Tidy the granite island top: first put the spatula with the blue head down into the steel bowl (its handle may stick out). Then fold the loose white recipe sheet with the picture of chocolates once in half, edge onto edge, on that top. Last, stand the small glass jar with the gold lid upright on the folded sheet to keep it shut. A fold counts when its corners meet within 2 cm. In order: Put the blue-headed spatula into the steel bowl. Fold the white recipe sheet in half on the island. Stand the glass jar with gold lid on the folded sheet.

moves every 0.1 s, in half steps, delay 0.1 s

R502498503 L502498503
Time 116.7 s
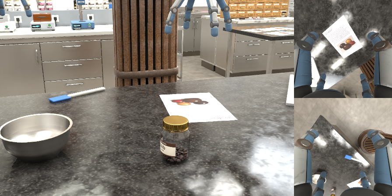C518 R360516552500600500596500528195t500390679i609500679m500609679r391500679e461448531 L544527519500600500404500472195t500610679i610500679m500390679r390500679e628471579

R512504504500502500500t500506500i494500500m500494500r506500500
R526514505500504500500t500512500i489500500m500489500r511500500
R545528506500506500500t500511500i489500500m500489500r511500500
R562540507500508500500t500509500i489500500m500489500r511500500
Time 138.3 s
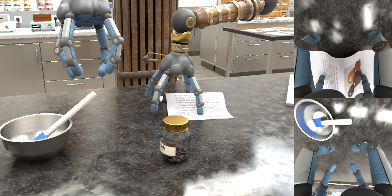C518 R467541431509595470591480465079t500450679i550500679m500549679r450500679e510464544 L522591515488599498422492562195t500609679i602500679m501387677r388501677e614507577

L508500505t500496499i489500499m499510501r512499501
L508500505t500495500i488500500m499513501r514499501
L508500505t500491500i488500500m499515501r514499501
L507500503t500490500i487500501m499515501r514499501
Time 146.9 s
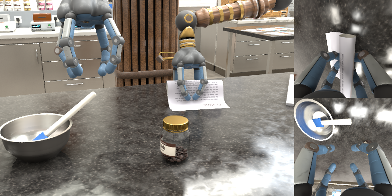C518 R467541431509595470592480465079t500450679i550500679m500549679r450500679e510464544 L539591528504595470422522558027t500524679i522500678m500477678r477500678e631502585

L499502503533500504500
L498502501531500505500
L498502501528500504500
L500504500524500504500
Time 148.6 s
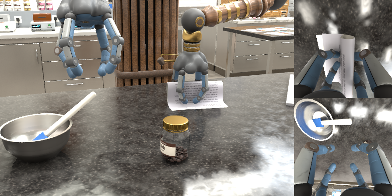C518 R467541431509595470592480465079t500450679i550500679m500549679r450500679e510464544 L538592529499600505421496561036t500528679i528500679m500472679r473500679e625503581

L491498501i509500500
L494500501
hold
L499504503
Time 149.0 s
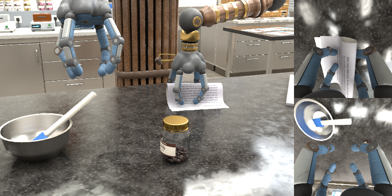C518 R467541430509595470592480465079t500450679i550500679m500549679r450500679e510464544 L537592529500600505421496561056t500538679i538500679m500463679r462500679e624503581

L501506502
Lm500499500
Li501500500
L500504504
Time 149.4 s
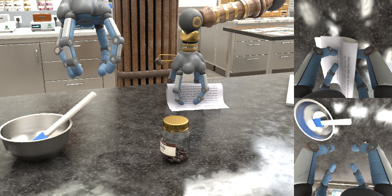C518 R467541431509595470592480465079t500450679i550500679m500549679r450500679e510464544 L537592529499600505421497561056t500538679i537500678m500463678r462500679e624503581

Li502500501m501498501
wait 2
L506502510500500500500t500505500i508500501m500492501r495500500
L512502516t500511500i515500501m500484501r489500500
L512500516t500515500i523500501m499476500r484500500
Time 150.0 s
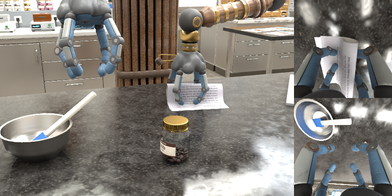C518 R467541431509595470592480465079t500450679i550500679m500549679r450500679e510464544 L537592530499600504421497562061t500541679i540499678m501461678r460500679e625503582

L511500514t500517500i529501500m499470499r482500500
L510502513500500500500t500517500i532501499m498468498r482500500
L509502511t500518500i533501497m499470497r481500500
L507502512t500515499i529501496m499477497r484500499
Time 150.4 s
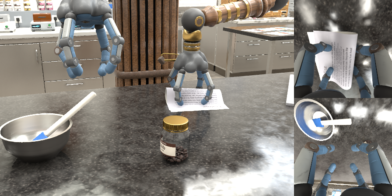C518 R467541431509595470592480465079t500450679i550500679m500549679r450500679e510464544 L539592532499600504421497562107t500560679i564499678m501433678r441500679e628503583

L507500512500498500500i520501497m500492500
L507498512t500504500i510501499m500506503
L507498512i490500503m500511503
L507500512i483500503m500511502
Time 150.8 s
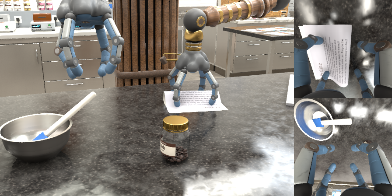C518 R467541430509595470592480465079t500450679i550500679m500549679r450500679e510464544 L541592534499600503421497561138t500574679i593501675m500417678r426500678e630503585

L507502512i483499503m500509501
L506502510500500500500m500507501
hold
L501496502511500503500i496499501m500504501
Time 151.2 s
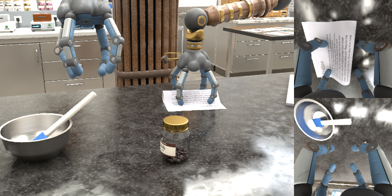C518 R467541431509595470592480465079t500450679i550500679m500549679r450500679e510464544 L543592536500600502421498561130t500575679i577500678m500426679r426500678e632503586

L501492497523500503500
L502490492530500503500i496500500
L501488490535500504500
L501488490540500504500i497499500m500501500
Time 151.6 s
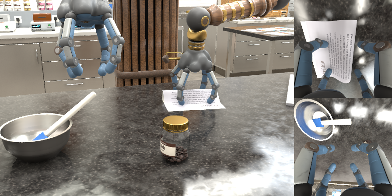C518 R467541431509595470592480465079t500450679i550500679m500549679r450500679e510464544 L543590535498598518421487560127t500575679i575501679m500428679r426500678e627502582

L500488488540500504500
L500488488536500506500
L501490490534500506500m500499500
L501492495525500503500i501499500m501499499
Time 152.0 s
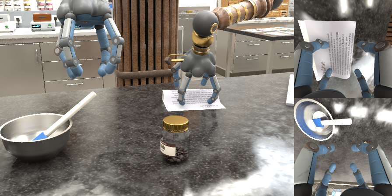C518 R467541430509595470592480465079t500450679i550500679m500549679r450500679e510464544 L543587533494590544422468554127t500575679i572500679m499429679r426500678e616503576

L499496498514500501500m501498499
Li502500500m501498499
L499498503503500501500m501498500
Li503500500m501498500
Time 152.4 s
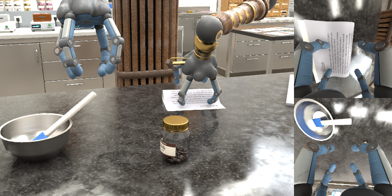C518 R467541431509595470592480465079t500450679i550500679m500549679r450500679e510464544 L543586532493585552422463551128t500575679i572500679m500427678r426500678e613504575

Li503500501
Lm500498501
Li503500501
Lt500497500i498500500m500503501r503500501
L500500500t500492500i492500500m500509500r509500501
L498502497t500488500i488500500m500512500r512500501
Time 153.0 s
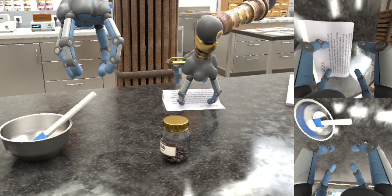C518 R467541431509595470591480465079t500450679i550500679m500549679r450500679e510464544 L543586532493585552422462551126t500573679i572500679m500428679r427500679e612504575

L494502494t500488500i488500500m500512500r512500500
L492502495t500498500i499500500m500501500r501500500
L493502497t500499499i497500499m500503499r502500499
L493502497t500497500i497500500m500503500r503500500
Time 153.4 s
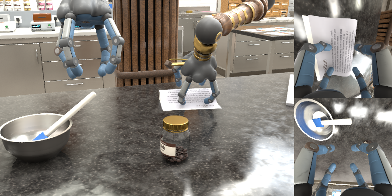C518 R467541430509595470592480465079t500450679i550500679m500549679r450500679e510464544 L542586531493585553422462551104t500562679i562500679m500438679r438500679e610504574

L495500496t500495500i495500500m500505500r505500500
L496500498497500499500t500495500i496500500m500504500r505500500
L498502504490500499500t500499500m500502500r502500500
L497502511480500498500t500499500i498500500m500502500r502500500
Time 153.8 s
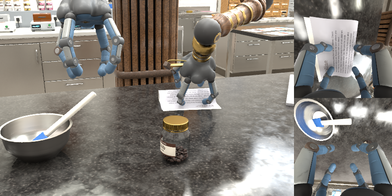C518 R467541430509595470592480465079t500450679i550500679m500549679r450500679e510464544 L541587529493585552422463551097t500558679i558500679m500442679r441500679e608504573

L498502513477500497500t500499500r502500500
L502502511477500497500i498500500
L501502506480500498500i500500499
L499502503486500499500i501500500
